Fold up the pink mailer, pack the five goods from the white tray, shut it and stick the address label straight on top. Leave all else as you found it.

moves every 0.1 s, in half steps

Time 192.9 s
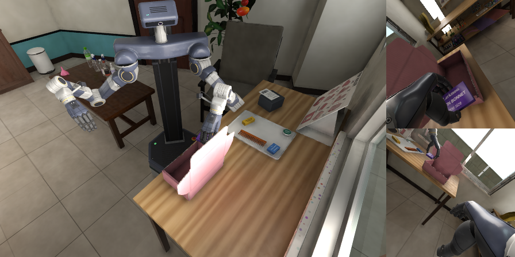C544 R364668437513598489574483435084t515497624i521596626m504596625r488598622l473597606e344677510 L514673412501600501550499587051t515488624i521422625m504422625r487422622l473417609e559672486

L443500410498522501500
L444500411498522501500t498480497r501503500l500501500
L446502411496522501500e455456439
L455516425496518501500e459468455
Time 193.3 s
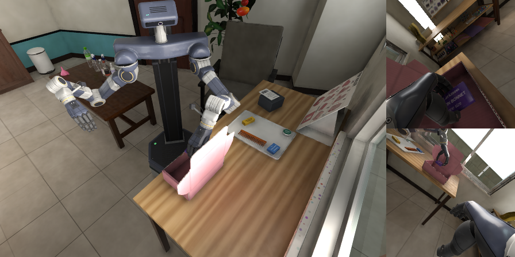C544 R364668437513598489574483435084t515497624i521596626m504596625r488598622l473597606e344677510 L501674392501600501564499577051t514488624i521422625m504422625r488422622l473417609e549663471

L473540453498512501500
L490562478498506501500
L500578492
L502580499
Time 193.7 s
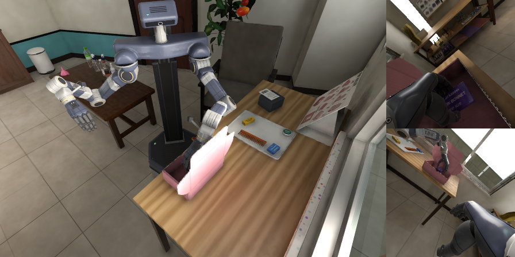C544 R364668438513598489574483435084t515497624i521596626m504596625r488598622l473597606e344677510 L498688387501600500567499574051t514488624i521422625m504422625r488422622l473417609e544666470

L503572503t501480497i500510499l500501500
L503556503
L502540501
L502524501
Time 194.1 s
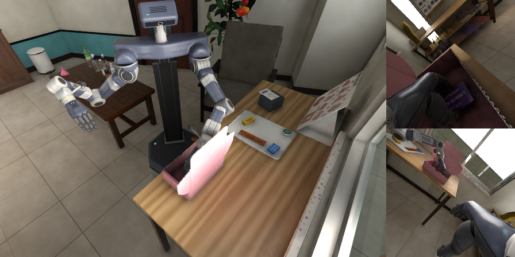C544 R364668438513598489574483435084t515497624i521596626m504596625r488598622l473597606e344677510 L498700387500600500567500574051t514487624i521422625m504422625r488422622l473418609e543673473

hold
hold
hold
Lt500490499i500505499m500503499r500502500
Lt499500500i500501500m500501500r500501500
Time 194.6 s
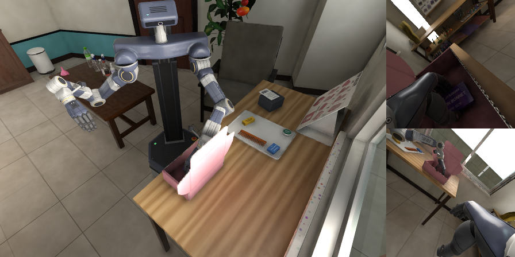C544 R364668437513598489574483435084t515497624i521596626m504596625r488598622l473597606e344677510 L498700387501600500567500575051t514488624i521422625m504422625r488422622l473418609e543673474

Lt500501500i500498500m500498500r500498500l500498500
Lt500502500i500497500m500497500r500497500l500497500
Lt500503500i500496500m500496500r500495500l500497500
Lt500504500i500494500m500494500r500494500
